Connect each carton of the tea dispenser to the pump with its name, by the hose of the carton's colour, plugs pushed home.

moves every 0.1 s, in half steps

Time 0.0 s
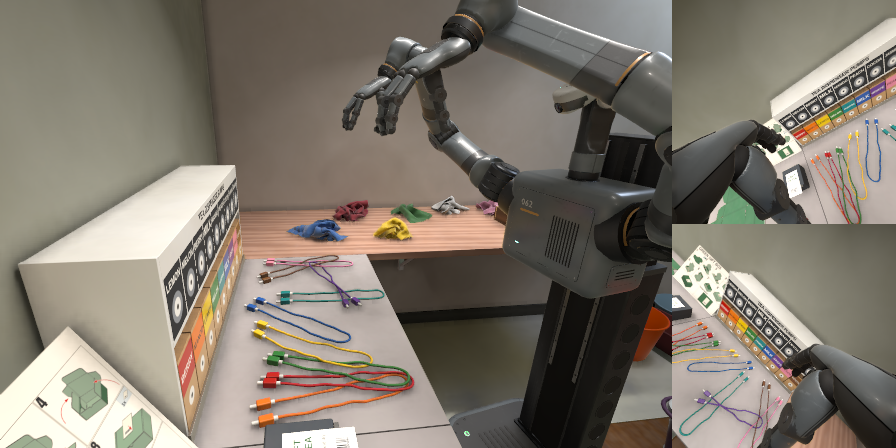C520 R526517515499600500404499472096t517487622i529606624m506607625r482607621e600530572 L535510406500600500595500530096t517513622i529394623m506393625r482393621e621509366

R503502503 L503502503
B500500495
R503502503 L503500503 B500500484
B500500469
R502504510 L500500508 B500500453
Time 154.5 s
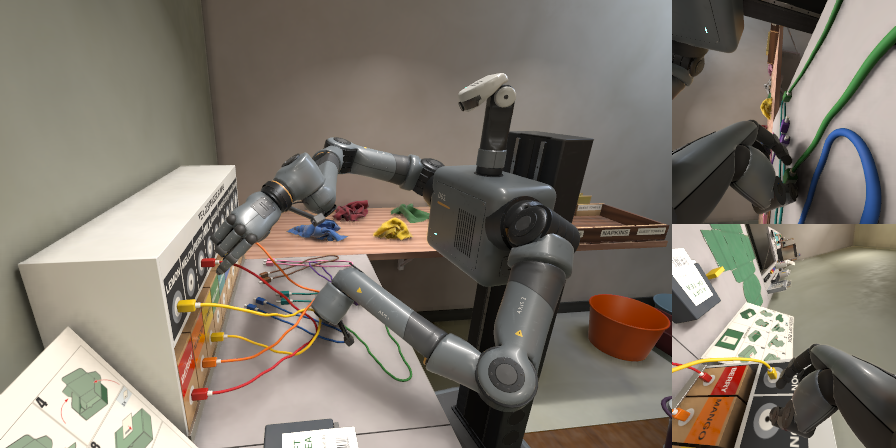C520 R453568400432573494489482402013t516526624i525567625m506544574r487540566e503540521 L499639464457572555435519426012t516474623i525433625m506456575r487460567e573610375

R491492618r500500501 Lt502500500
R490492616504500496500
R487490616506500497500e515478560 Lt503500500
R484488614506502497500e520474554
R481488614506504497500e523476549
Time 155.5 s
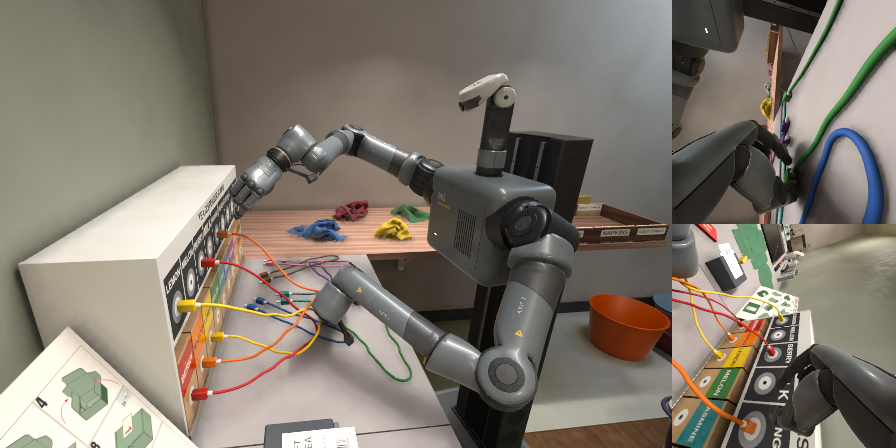C520 R446562455434575502486491401013t517526624i525567625m506543574r487540567e516535564 L499639464457571555435518426013t517474624i525433625m506456575r487460567e573610375

R494502519
Lt503500500
hold
hold
L497506503t502497500i500503500
L496506502t501495500i500505500
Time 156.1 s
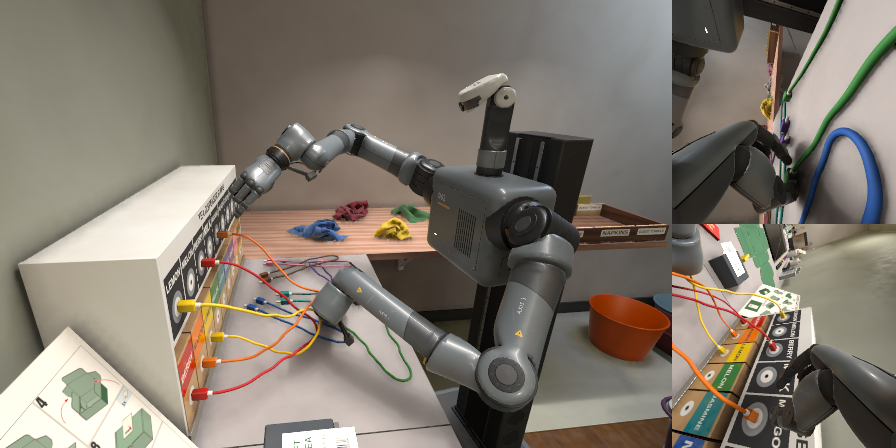C520 R446562457434575504485492401013t517526624i525567625m506543574r487540567e516535565 L499639464457571555435518426012t517473624i525434625m506456575r487460567e572610375

Lt500495500
Lt500495500i499505500
Lt501495500i500505500
Lt501495500i500505500
Lt501497499i500504499
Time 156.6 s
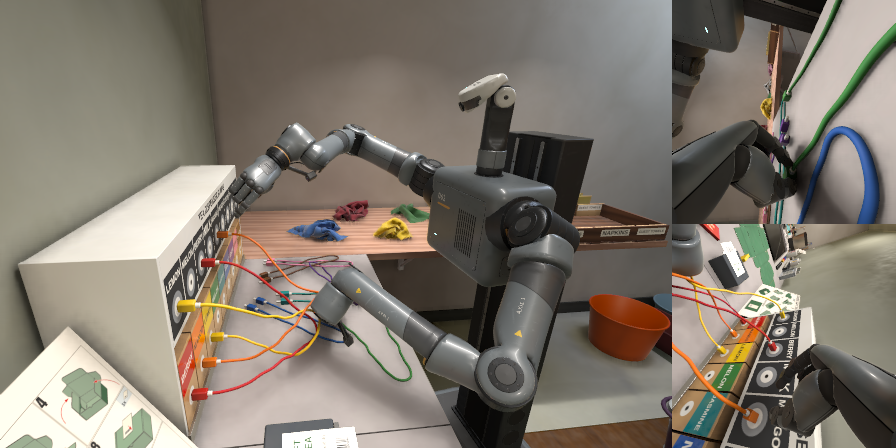C520 R445562457434575504485492401013t517526624i525567625m506543574r487540567e516535565 L499639463457572555435519426004t516468624i525440625m506456575r487460567e572610375

Lt501490497i499510496m500500498r500500498
Lt502484494i499516493m500500497r500500497
Lt502487496i499512495m500500497
L499504501t503490497i499510496m500500497r500500497
Lt503494498i499507497m500500497r500500497
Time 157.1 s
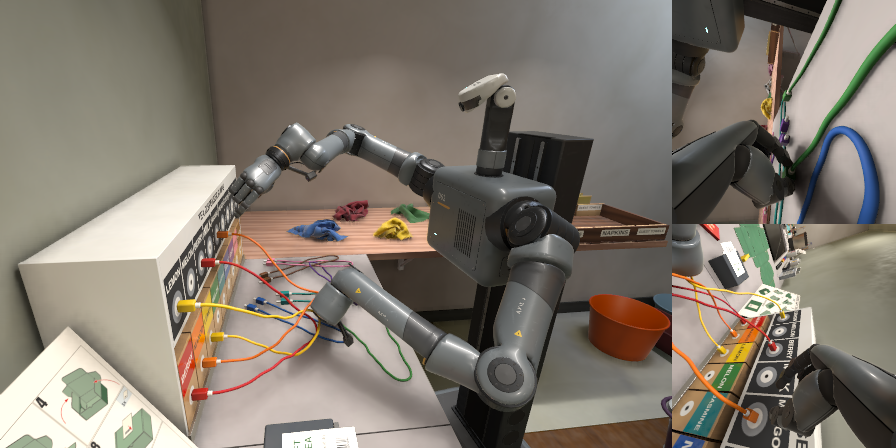C520 R445562457434575504485492401013t517526624i525567625m506543574r487540567e516535565 L499639463457572555435519426001t515466623i525441625m506456571r487460564e572610376

Lm500500497r500500497
Lt503491498i499510497m500500497r500500497
Lt502493499i499508498m500500497r500500497
Lt502492498i499509497m500500497
Lt503490497i499510496m500500497r500499498
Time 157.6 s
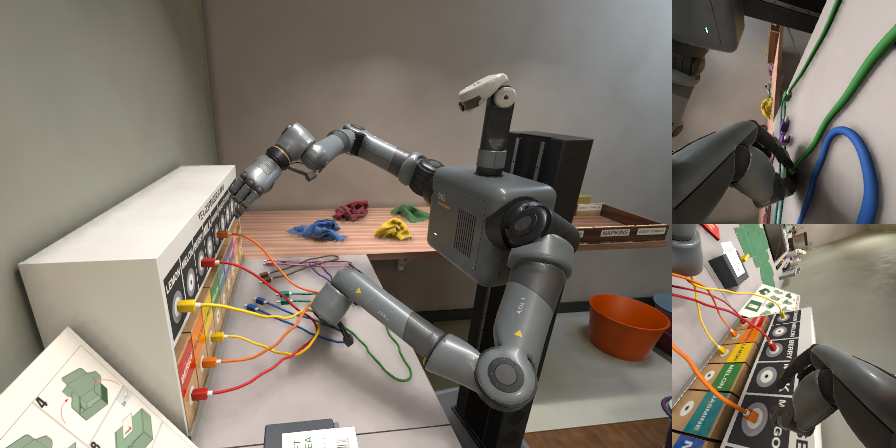C520 R445562457434575504485492401013t517526624i525567625m506543574r487540567e516535565 L499639463457572555435519426002t515467623i525441625m506456566r487460559e572610375

Lt503488496i499512495
Lt503486496i499514495m500499498r500499499
Lt503485495i499516494r500499499
L499500501t504483494i499517493r500499499
L497484503r500499499
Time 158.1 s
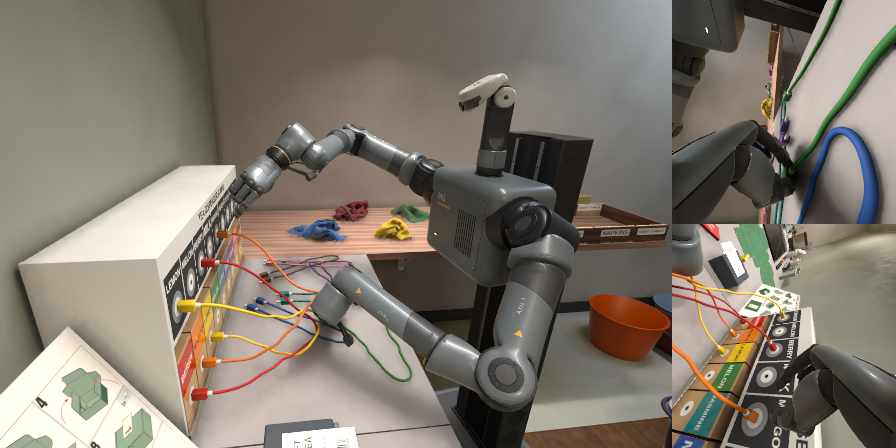C520 R445562457434575504485492401013t517526624i525567625m506543574r487540567e516535565 L499639463458572555435519426001t515466623i525441625m506455564r487458557e572610375

L499460504501498501500t504486496i499515494e513482477
L499436504510492501500t503492498i499509497e523484472
L499418507517486499500t503494498i499507497
L497406509525478499500t503492498i499508497
L496398510531474499500t503493498
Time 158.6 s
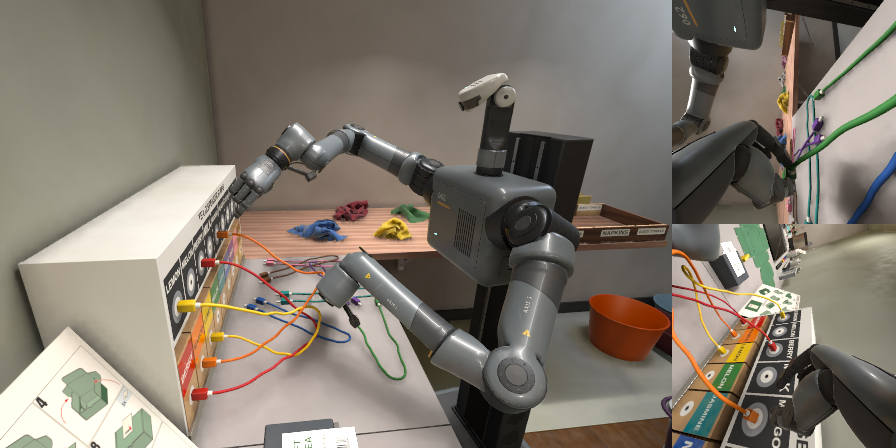C520 R445562457434575504485492401013t517526624i525567625m506543574r487540567e516535565 L498620464451565558443527422002t515467623i525441624m506455563r486457557e574608372

L495396512530472500500t503491498i499509497
L493396513527474500500t503489497i499511496
L488396510525474499500t503487496i499513495e530496482
L480398504527470498500t504485495i499514494e526494481
L469402493527468498500t504483495i499516494e526496483
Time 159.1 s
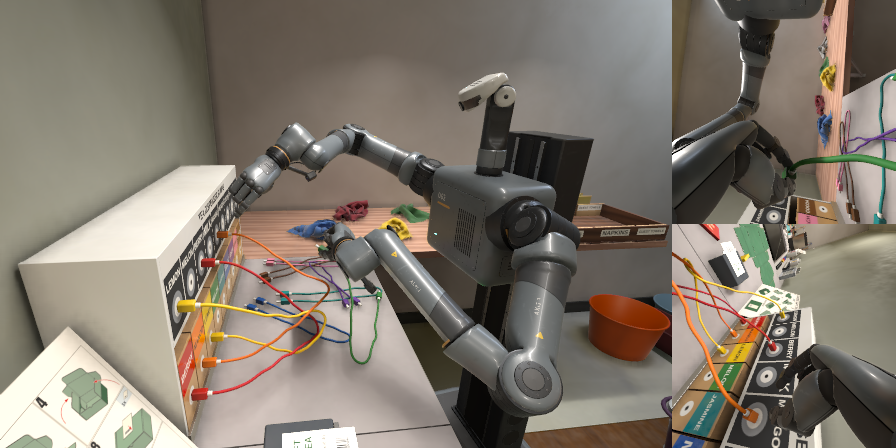C520 R445562457434575504485492401013t517526624i525567625m506543574r487540567e516535565 L495591466436550558464548420002t515467623i525441624m506455563r486457557e577607369

L457412479527466498500t504483494
L442428462523464496500
L432450450517464497500i499517493
L424474440513466495500
L421498438508468494500
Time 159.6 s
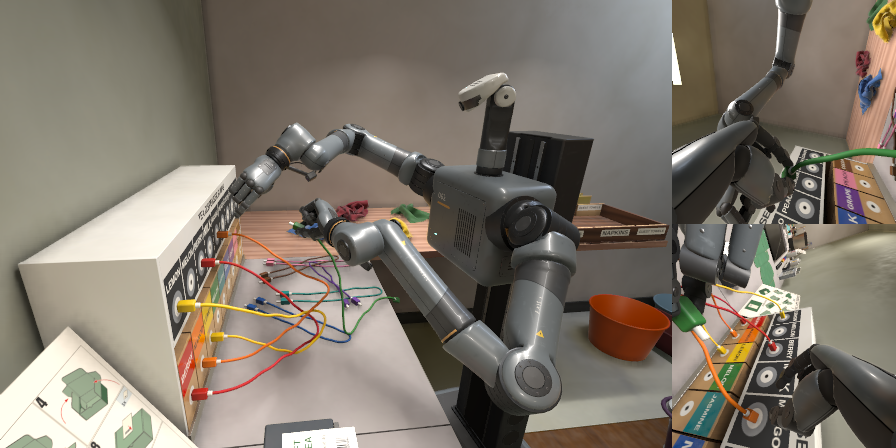C520 R445562457434575504485492401013t517526624i525567625m506543574r487540567e516535565 L479574453421543544491563423001t515466623i525441625m506455563r486457557e576606370

L421522438500468492500
L424544446494470489500
L432566459488472486500
L441584475482474484500
L453598489477476481500
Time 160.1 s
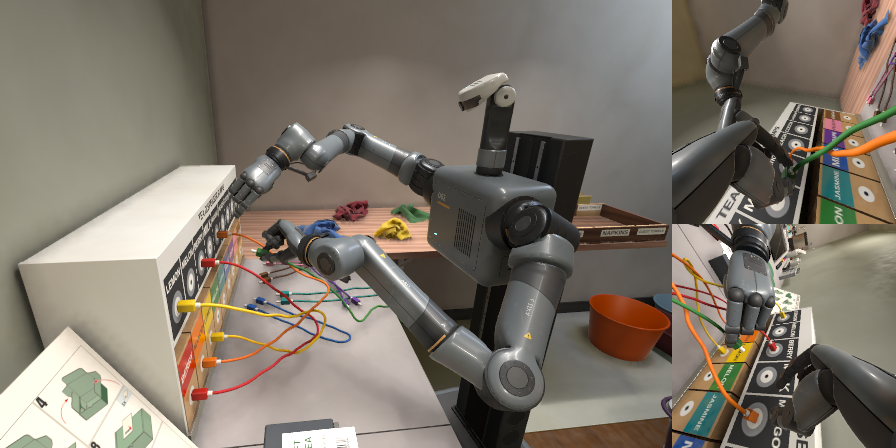C520 R445562457434575504485492401013t517526624i525567625m506543574r487540567e516535565 L461587438418554520518557420001t515466623i525441625m506455563r486457557e573610375

L462604500474480481500
L465608508470484480500
L464606513465486479500t506484495
L457596514465488479500
L451584514468490478500
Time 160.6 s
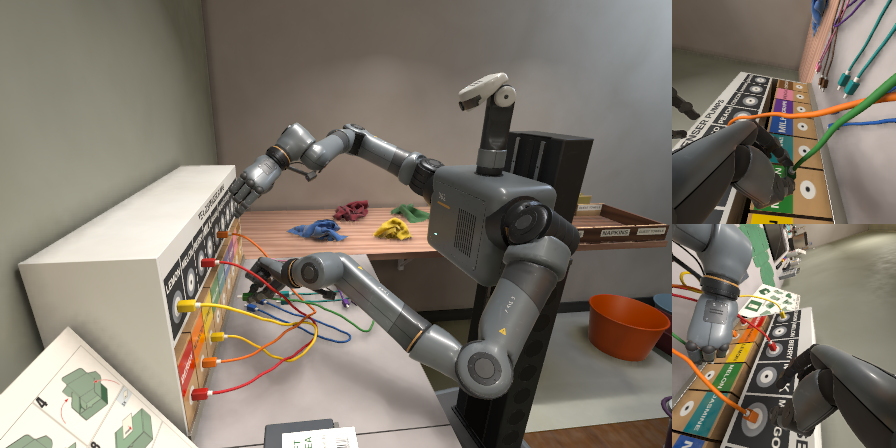C520 R445562457434575504485492401013t517526624i525567625m506543574r487540567e516535565 L452612438427569493537531412001t515466623i525441625m506455563r486457557e565612384

L454566512480494487500
L462546508
L477526504
L490512502t505486496i499515494
Lt504492498i499510497
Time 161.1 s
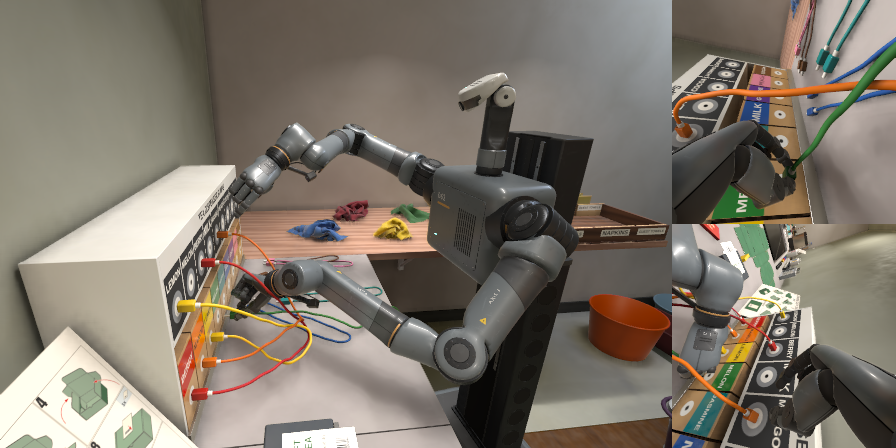C520 R445562457434575504485492401013t517526624i525567625m506543574r487540567e516535565 L443625439434573482542517411002t516466623i525441625m506455563r486457557e559611390

Lt503494498i499508497
Lt503493498
hold
Li499507498
hold
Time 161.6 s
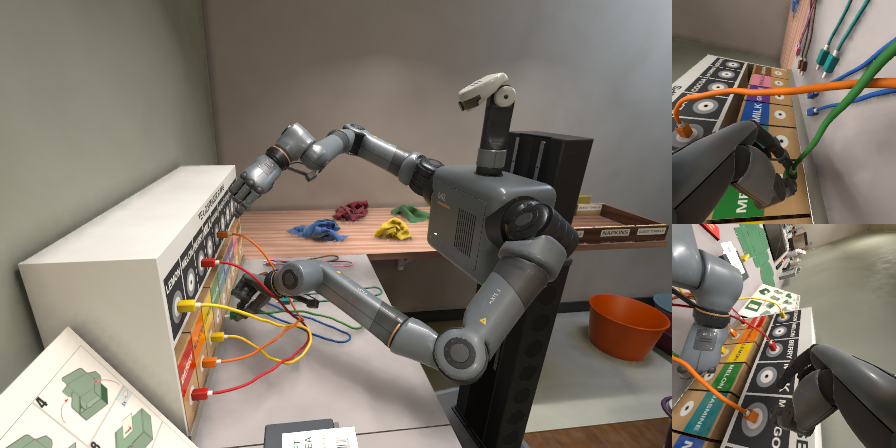C520 R445562457434575504485492401013t517526624i525567625m506543574r487540567e516535565 L443625439433573483542517411003t517468623i525441625m506455563r486457557e559611390

hold
hold
L492504500500512500500e509488470
L484504496500522500500
L483502495501516501500t501491498i499509497
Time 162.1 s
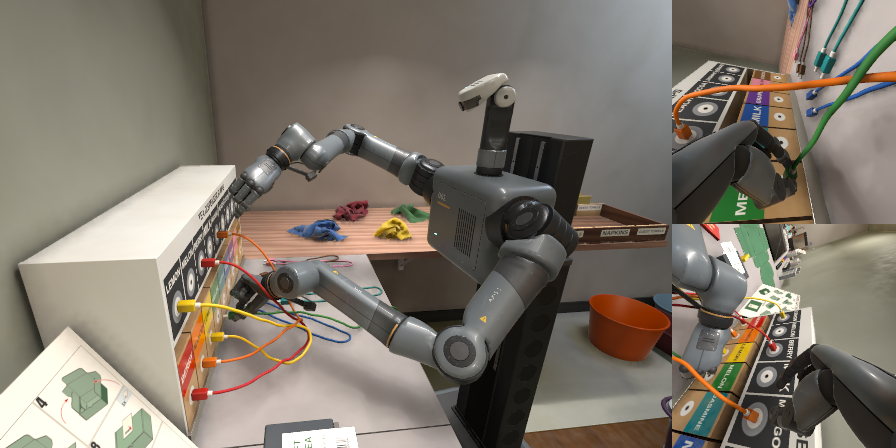C520 R445562457434575504485492401013t517526624i525567625m506543574r487540567e516535565 L441625439432572488535517408003t517468623i525441625m506455563r486457556e557608388

L486502498t501489497i499510496
L486502501t501492498i499508497
L485502502
L486504501
L489504500
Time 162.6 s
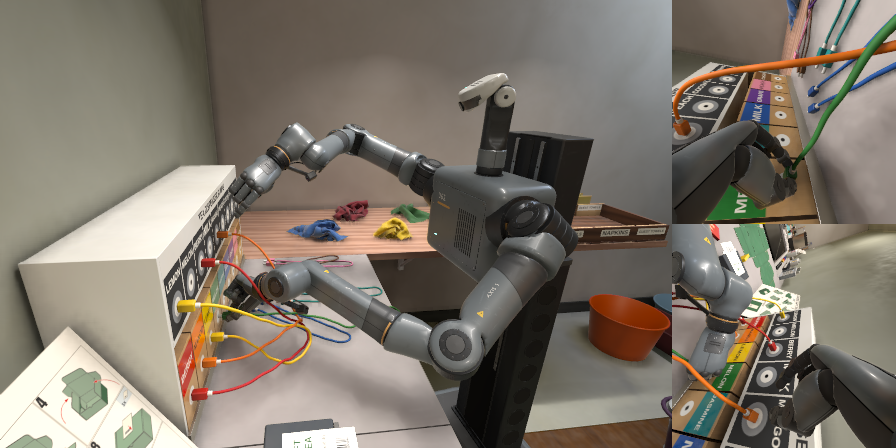C520 R446561457434575504485492401013t517526624i525567625m506543574r487540567e516535565 L438625438432572490533518407003t517468623i525441625m506455563r486457556e555606388

Lt501490498i499509497
L493504502t501488497i499511496
Lt502486496i499512495
Lt502484495i499514494
Lt502483494i499515494
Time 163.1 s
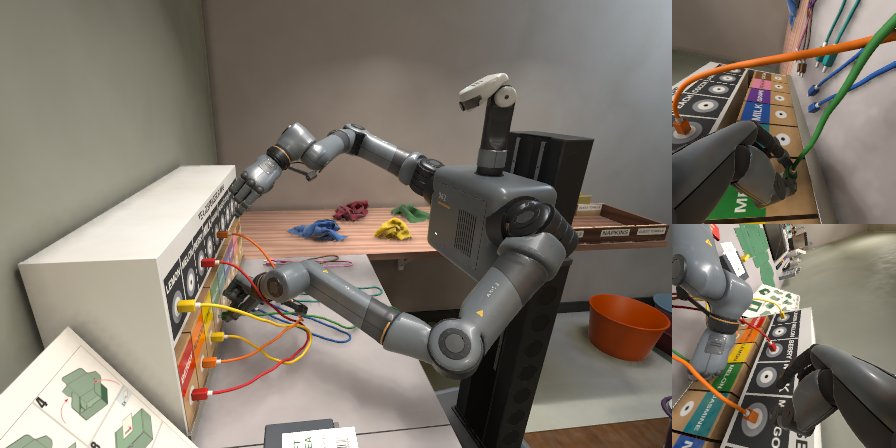C520 R446561457434575504485492401013t517526624i525567625m506543574r487540567e516535565 L438625438432572490533518407002t517467624i525442624m506455563r486457557e555605388

Lt502482494i499516494
L493504502t503479493i499519492
L492504500t503477491i498521490
L489504500500502500500i498522490
L483504498500510500500
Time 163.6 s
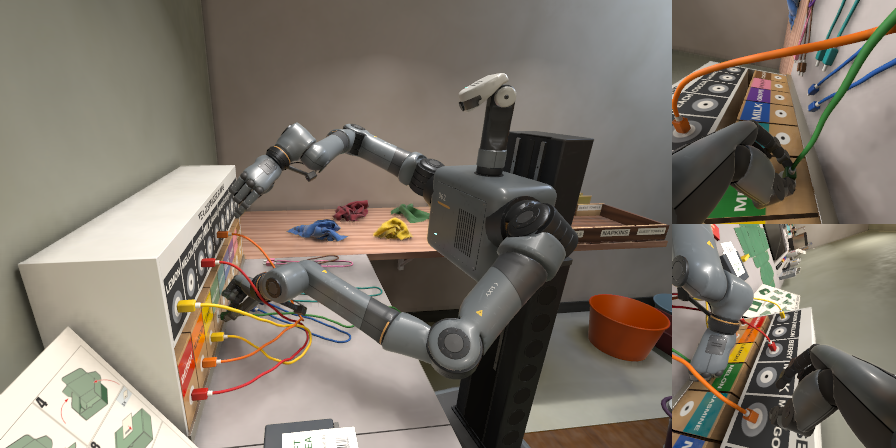C520 R446561457434575504485492401013t517526624i525567625m506543574r487540567e516535565 L437625438432572490532518407001t515466623i524442624m506455563r486457557e554605388

L476506494500516500500
L470506491499518501500
L467508491499520501500
L469506490499516501500
L467508488500512500500
